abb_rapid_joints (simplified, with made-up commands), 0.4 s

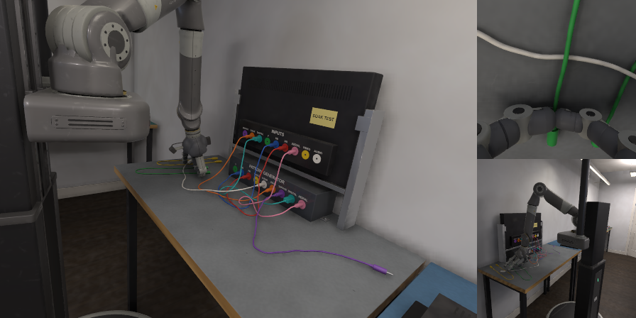R joints -44 50 4 120 51 -11 -91, 419 351 6, 25 14 -96, -3 99 14, 0, tips 0 -12 158, 30 116 163, 0 6 161, -30 116 164. Torso joints 850. Base. Camera 93 -637 391, 43 85 -28, 90 -42 11
MoveAbsJ [-43.7,50.4,3.7,120.3,51.0,-11.4,-90.9], v10, fine, tool0;
g_MoveTo 0.0;
Set_thumb [0.0,-12.1,157.7];
Set_index [30.3,116.3,162.9];
Set_middle [0.0,6.4,161.0];
Set_ring [-30.3,115.6,164.2];
Set_torso [850.2];
Set_base [0.0,0.0,0.0];

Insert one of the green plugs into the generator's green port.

MoveAbsJ [-48.4,45.1,-1.4,122.3,52.1,-6.0,-92.6], v100, fine, tool0;
g_MoveTo 0.3;
Set_thumb [0.0,4.0,146.8];
Set_index [30.3,103.7,171.3];
Set_middle [0.0,-19.5,141.0];
Set_ring [-30.3,102.8,172.8];
Set_base [0.1,0.0,0.0];
